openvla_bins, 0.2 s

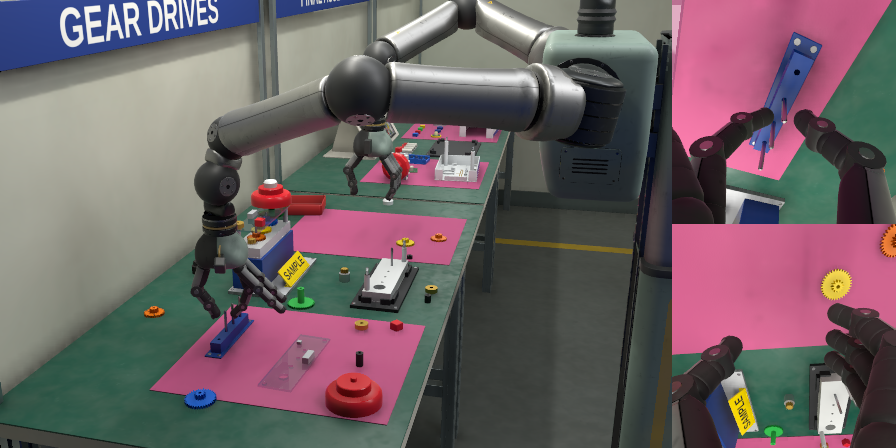R 87 -82 1832, 1 95 32, 96 8 -26, 71, tips 0 -46 145, 23 44 147, 0 44 147, -23 44 147. L -197 152 1370, 1 95 31, -100 2 -3, 16, tips 0 18 145, 23 -101 131, 0 -16 147, -23 -101 131. Base. Camera 642, -1 -95 -32

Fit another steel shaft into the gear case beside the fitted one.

128 128 128 128 128 128 146 128 128 128 128 128 128 128 128 128 128 128 128 129 131 129 128 128 128 33 128 128 128 128 128 128 128 128 128 128 128 128 128 128 128
